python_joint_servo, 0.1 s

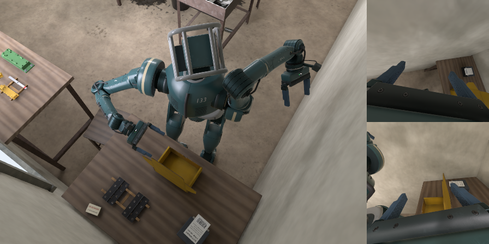R joints 21 59 -19 136 114 -47 138, 335 -82 1119, 13 96 -24, 99 -12 6, 110. L joints 156 -8 31 126 44 92 -97, 5 437 1291, 48 43 -76, 78 -60 16, 110. Torso joints 426. Base. Camera 679 202 2227, -40 -17 -90, -34 94 -2
right.servo_j([0.362, 1.036, -0.327, 2.372, 1.983, -0.822, 2.410])
right.gripper.move(0.110)
left.servo_j([2.723, -0.148, 0.547, 2.204, 0.762, 1.611, -1.690])
left.gripper.move(0.110)
torso.move(0.426)
base.move(0.000, 0.000, 0.000)

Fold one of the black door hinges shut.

right.servo_j([0.390, 1.031, -0.336, 2.351, 1.989, -0.853, 2.400])
